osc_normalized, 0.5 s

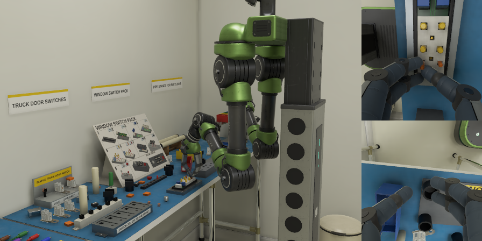R 300 -519 95, 0 1 -100, -21 98 1, 24, tips 0 -21 146, 12 20 147, -12 20 147. L 339 50 46, -9 8 -99, 99 -7 -9, 0, tips 0 8 145, 12 -7 147, -12 -4 145. Base. Camera -423 1545 545, 47 -87 -16, -88 -48 -1

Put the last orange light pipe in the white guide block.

[0.000, 0.000, 0.000, 0.000, 0.000, 0.000, 0.62, 0.000, 0.000, 0.000, 0.000, 0.000, 0.000, 0.000, 0.000, 0.000, -0.001, -0.002, -0.040, 0.000, 0.000, 0.000, 1.00, 0.000, 0.000, 0.000, 0.000, 0.000, 0.000, 0.000, 0.000, 0.000, 0.000, 0.000, 0.000]
